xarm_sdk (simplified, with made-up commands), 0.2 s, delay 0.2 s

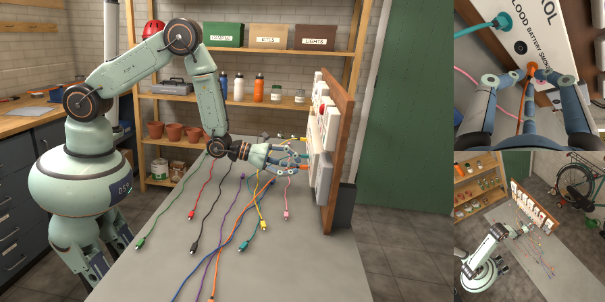R 651 54 91, 99 -1 -17, 8 -86 50, 20, tips 0 -18 146, 15 9 146, -16 9 146. Base. Camera 621 -855 477, -19 91 -36, 98 22 3
arm.set_servo_cartesian([651.0, 54.5, 90.5, 108.9, -58.4, 73.2])
arm.set_gripper_position(119)
arm.move_thumb(0.0, -17.9, 146.3)
arm.move_index(15.3, 9.2, 146.4)
arm.move_middle(-15.6, 9.3, 146.2)
base.move(0.0, 0.0, 0.0)

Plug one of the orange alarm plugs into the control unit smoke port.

arm.set_servo_cartesian([651.3, 51.9, 86.9, 108.9, -58.4, 73.2])
arm.set_gripper_position(61)
arm.move_thumb(0.0, -12.2, 146.3)
arm.move_index(10.1, 5.5, 146.7)
arm.move_middle(-11.2, 6.7, 146.3)
